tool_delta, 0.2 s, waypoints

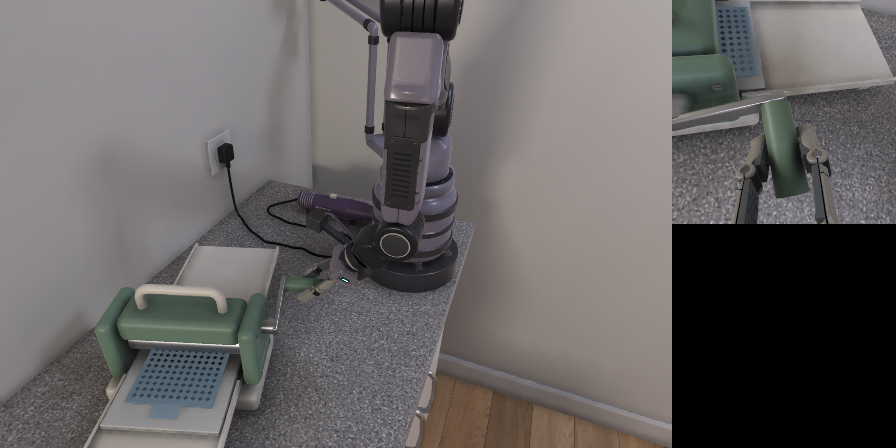R -43 486 574, -65 70 28, 6 -32 94, 23. Camera 617, 0 54 84, 100 0 0

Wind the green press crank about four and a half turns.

R477489526500499500496
